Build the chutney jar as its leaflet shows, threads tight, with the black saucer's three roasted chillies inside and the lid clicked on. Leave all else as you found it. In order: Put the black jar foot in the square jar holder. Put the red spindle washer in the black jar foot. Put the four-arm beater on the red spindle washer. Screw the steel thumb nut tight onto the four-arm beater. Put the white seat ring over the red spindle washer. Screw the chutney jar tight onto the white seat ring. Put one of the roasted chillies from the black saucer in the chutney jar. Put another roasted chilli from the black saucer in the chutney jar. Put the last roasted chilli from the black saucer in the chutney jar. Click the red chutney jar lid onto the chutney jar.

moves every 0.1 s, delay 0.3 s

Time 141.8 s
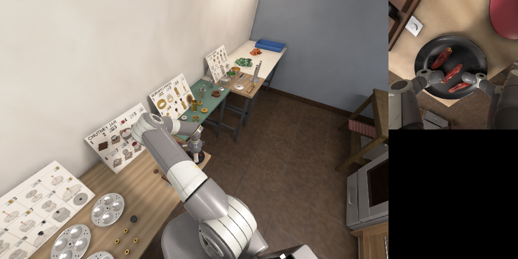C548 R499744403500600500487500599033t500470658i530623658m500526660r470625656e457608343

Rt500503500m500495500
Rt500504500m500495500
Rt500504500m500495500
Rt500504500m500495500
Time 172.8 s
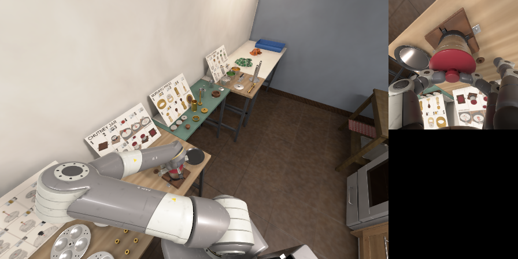C548 R467712367488594532407500463022t500474657i530594676m500520659r470599675e429588280

R500504500
R501508500
R500509499
R500512499
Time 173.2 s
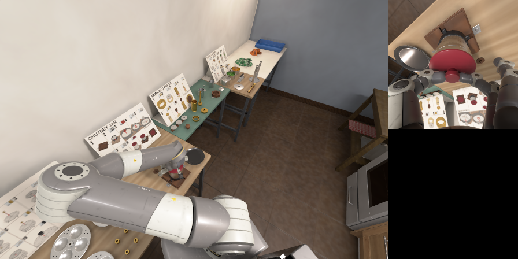C548 R467712367488594532407500463022t500474657i530594676m500520659r470599675e429589280

hold
R500510498
hold
hold
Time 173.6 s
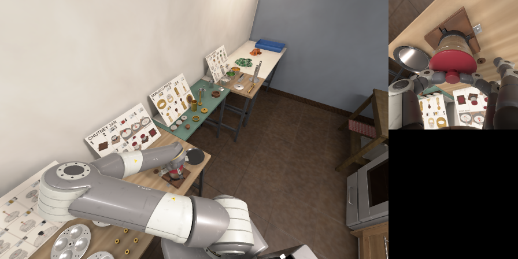C548 R467713368488594533407500464021t500475655i530594676m500520657r470599675e429590281

hold
R500505498e498507500
R500501499
R500497500
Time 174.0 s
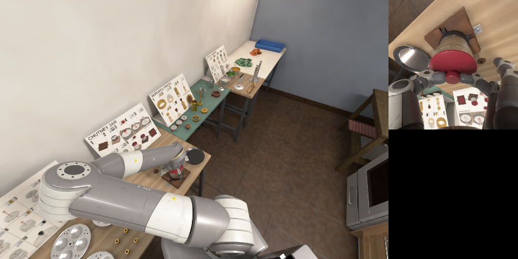C548 R467713368488594533407501464021t500475654i530594676m500520657r470599675e429590281

R501494500
R501495501
hold
R500498500
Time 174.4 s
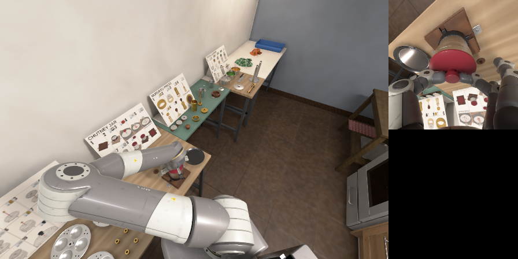C548 R468713367488594532407500463022t500474656i530594676m500519658r470599675e429589281

hold
hold
R500501500
R500504500
R501503500
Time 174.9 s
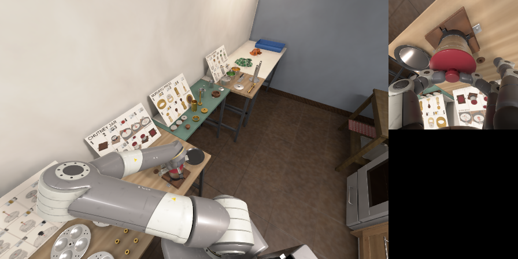C548 R468712367488594532407500463022t500474657i530594676m500520659r470599675e429589280

hold
hold
Rt500505498m500491497
Rt500502499m500497499
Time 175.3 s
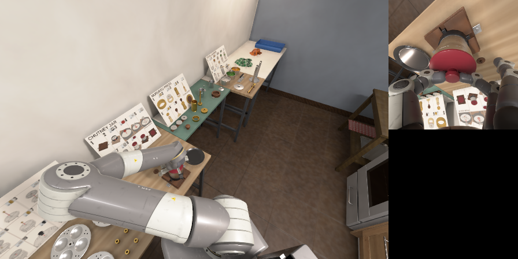C548 R468713367487594532407500463022t500475657i530594676m500520659r470599675e429589281

Rt500499500m500501500
Rt500498500m500502500
R500501500t500496500m500502500
R500501500t500495501m500503500
Rt500487503i500513493m500514502r500512492
Rt500485505i500517491m500517503r500519488
Rt500485505i500522488m500517502r500519487
Rt500488505i500515491m500512502r500514489
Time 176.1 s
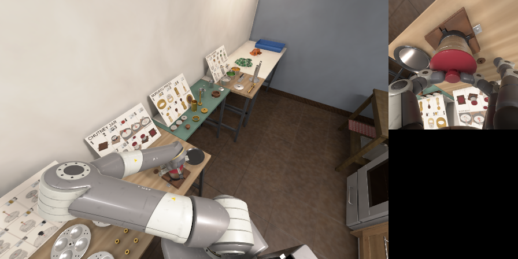C548 R468713367488594532407500463029t500471657i530594676m500523659r470599675e429589281

R500500500t500490504i500512491m500508501
R500490501i500507494m500504501r500503497
R500479502i500505496m500497500e506484494
R497469506499499501500t500504498i500505496m500493500e509477494
